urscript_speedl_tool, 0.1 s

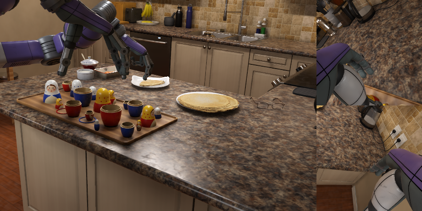R -124 167 681, 0 100 0, 93 0 36, 96, tips 15 -12 123, 21 106 124, 4 106 125, -13 107 122. L -66 295 1134, 0 100 0, -99 0 -14, 55, tips 15 -12 124, 24 -80 126, 6 -83 125, -10 -40 66. Base. Camera 523, 1 33 94, 100 -4 0

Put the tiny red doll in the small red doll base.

speedl(in_tool([0.000, 0.000, 0.000, 0.00, 0.00, 0.00]), a=5) # right
rq_move(0) # right
set_thumb([0.000, 0.000, 0.000]) # right
set_index([0.000, 0.000, 0.000]) # right
set_middle([0.000, 0.000, 0.000]) # right
set_ring([0.000, 0.000, 0.000]) # right
speedl(in_tool([-0.071, -0.038, 0.228, -0.02, -0.05, 0.51]), a=5) # left
rq_move(156) # left
set_thumb([0.000, -0.023, 0.001]) # left
set_index([0.000, -0.035, 0.001]) # left
set_middle([0.000, 0.038, 0.000]) # left
set_ring([0.000, 0.000, 0.000]) # left
set_base([0.000, 0.000, 0.00])
